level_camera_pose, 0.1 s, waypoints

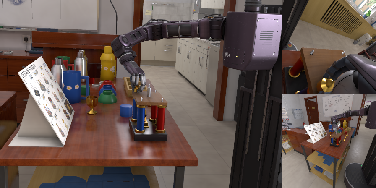R -1 315 1393, 0 100 0, 73 0 -69, 21, tips 13 22 105, 20 56 105, 5 55 105, -8 34 56, -18 33 50. Base. Camera 1245, 1 23 97, 100 -5 0
R500579598500600500573500431021t500500500i500500500m500500500r500500500l500500500 B500500500

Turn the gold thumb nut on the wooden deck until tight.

R500579598500600500574500433004t500517495i499493498m500494497r500500497l500500498 B500501500
